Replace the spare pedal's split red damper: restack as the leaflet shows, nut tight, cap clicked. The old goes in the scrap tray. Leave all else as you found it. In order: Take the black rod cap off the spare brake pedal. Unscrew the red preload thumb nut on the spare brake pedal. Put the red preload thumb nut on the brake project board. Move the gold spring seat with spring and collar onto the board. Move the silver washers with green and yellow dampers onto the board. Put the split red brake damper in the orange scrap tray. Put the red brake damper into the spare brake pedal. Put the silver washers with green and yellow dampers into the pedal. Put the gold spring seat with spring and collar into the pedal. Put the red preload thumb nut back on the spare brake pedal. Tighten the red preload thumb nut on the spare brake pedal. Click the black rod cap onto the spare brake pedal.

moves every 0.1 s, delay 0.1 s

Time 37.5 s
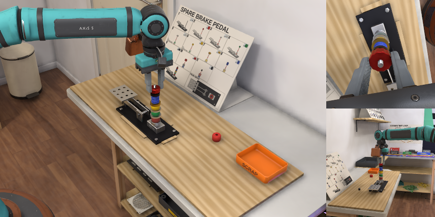C535 R491680533500600500419500441033

R498498499500431500500
R499498499500440500500
R499498499500456500510
R499498499500474500509
hold
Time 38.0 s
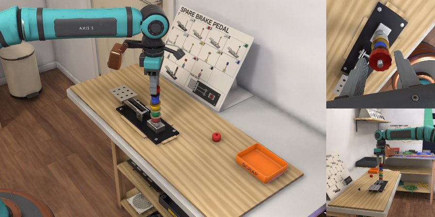C535 R491679533500600500491500400043

hold
R498499500500506499500
R498499500500519499500
R498499500500537500500
R499499500500554500500
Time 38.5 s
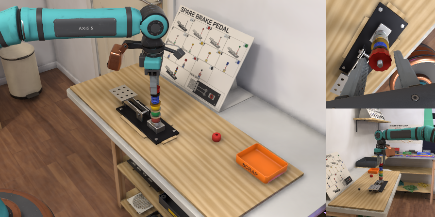C535 R491680533500600500486500401042

R499499500500565500500
R499498499500571500500
R498498499500573500500
R499498499501574499500
R499499500500575499500
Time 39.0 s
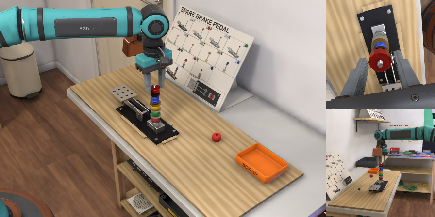C535 R491680533499600499413499450042

R498498500500575499500
R498499500500574500500
R498498500501574499500
R499499499500574499500
R499498500500574499500
